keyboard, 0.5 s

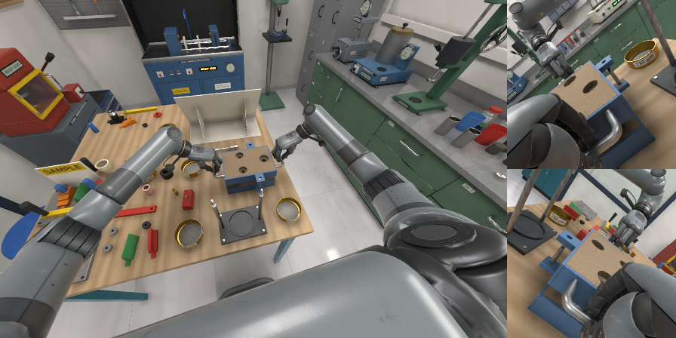R 125 575 511, -15 99 -3, -96 -16 -21, 0, tips 16 42 123, 24 58 124, 6 57 124, -14 43 56. L -173 572 444, 15 99 4, -96 15 -22, 0, tips 16 -42 122, 25 -59 124, 6 -58 124, -14 -43 56. Base. Head -16 52. Camera 1529, 0 79 62, 100 0 0

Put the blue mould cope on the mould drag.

R> f3 L> f4 w1
